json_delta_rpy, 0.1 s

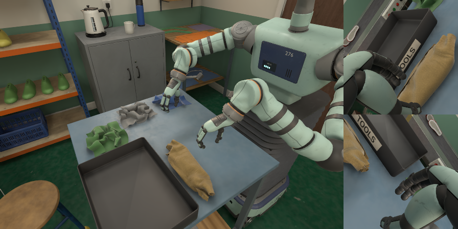R 550 -140 122, 0 0 -100, 97 26 0, 40, tips 13 13 105, 18 66 106, 3 66 106. L 550 100 124, 0 0 -100, -97 26 0, 40, tips 13 -13 104, 18 -66 105, 3 -65 105. Base. Camera 888 415 576, -42 -68 -60, -85 53 -1

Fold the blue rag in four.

{"right": {"position": {"x": -0.2, "y": 0.5, "z": 0.2}}, "left": {"position": {"x": -0.2, "y": 0.5, "z": 0.1}, "grip": 0.51}, "base": {"forward": -2.1, "left": -27.9, "turn_left": 0.0}}
